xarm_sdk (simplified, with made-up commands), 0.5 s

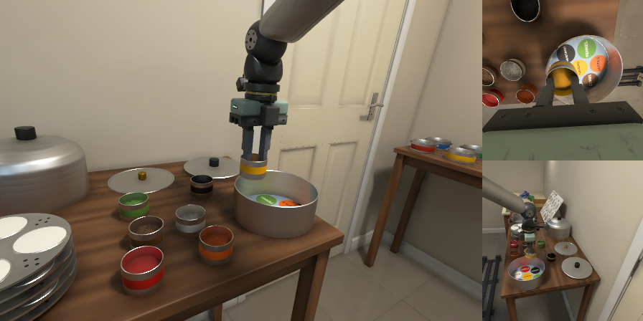R 504 67 140, 0 0 -100, 0 -100 0, 29. Camera 96 353 306, 80 -50 -33, -50 -86 7
arm.set_servo_cartesian([503.5, 67.4, 139.9, -180.0, -0.2, 0.0])
arm.set_gripper_position(226)

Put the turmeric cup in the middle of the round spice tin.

arm.set_servo_cartesian([478.4, 17.9, 129.2, -180.1, -0.1, 0.0])
arm.set_gripper_position(246)
